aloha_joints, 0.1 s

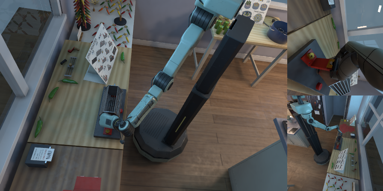R joints -85 39 39 -52 -91 50, 299 535 152, 29 -60 -75, 90 44 0, 31, tips 14 22 148, 19 91 150, 8 54 76, -13 52 67. Torso joints 824. Base. Camera -74 1049 1352, 19 -55 -81, -84 -52 15
[-1.489, 0.676, 0.679, -0.905, -1.589, 0.875, 0.27, 0.014, 0.022, 0.148, 0.019, 0.091, 0.150, 0.008, 0.054, 0.076, -0.013, 0.052, 0.067, 0.824, 0.000, 0.000, 0.000]

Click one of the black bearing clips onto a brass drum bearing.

[-1.486, 0.700, 0.598, -0.900, -1.553, 0.913, 0.14, 0.023, 0.063, 0.137, 0.026, 0.050, 0.137, 0.008, 0.053, 0.076, -0.013, 0.052, 0.067, 0.823, 0.000, 0.000, 0.000]
